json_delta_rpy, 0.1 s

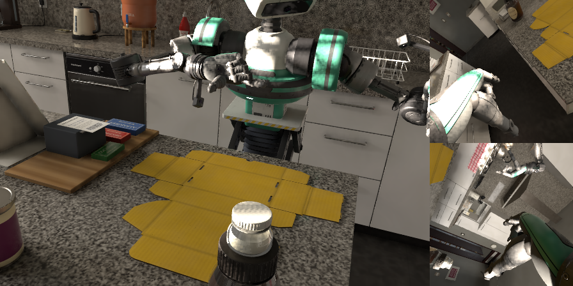R 541 48 251, 90 44 -1, -43 89 13, 72, tips 15 -12 123, 16 105 124, 6 44 74, -10 40 66, -21 39 60. L 372 466 183, 0 0 -100, -100 0 0, 72, tips 15 12 123, 16 -105 124, 6 -44 74, -10 -40 66, -21 -39 60. Base. Camera 1342 289 474, -86 -31 -40, -36 93 5

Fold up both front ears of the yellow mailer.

{"right": {"position": {"x": -4.7, "y": -12.2, "z": -20.9}, "rotation": {"roll": -1.0, "pitch": 9.8, "yaw": -1.1}, "grip": 0.74}, "left": {"grip": 0.74}}
